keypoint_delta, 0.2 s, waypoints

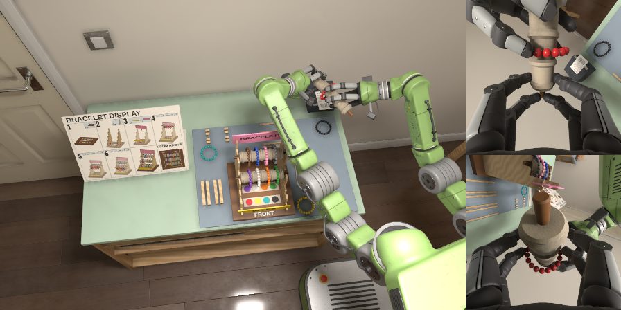R 338 1102 717, -92 39 8, -40 -88 -27, 60, tips 19 -38 146, 18 38 146, -18 40 147, -18 -40 147. L 287 1094 782, 69 50 52, -41 86 -30, 29, tips 19 21 147, 18 -24 146, -18 -11 144, -18 8 143. Base. Camera 1474, 1 91 42, 100 -1 0

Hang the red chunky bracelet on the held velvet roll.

R487504514503502509499495504t500498500i500502500m500483498r500515498 L501500500505487504493513495t500476489i500533485m500516493r500485493 B500500500
